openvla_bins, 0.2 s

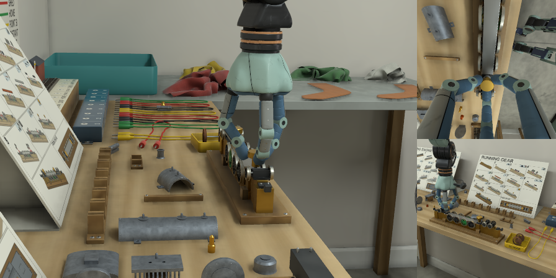R 70 19 885, -3 97 23, 95 10 -31, 19, tips 0 -17 146, 16 9 146, -15 9 146. Base. Camera 304, 3 -97 -23

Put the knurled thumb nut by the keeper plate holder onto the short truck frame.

128 128 127 126 209 147 8 128 128 128 128 128 128 128 128 128 128 128 128
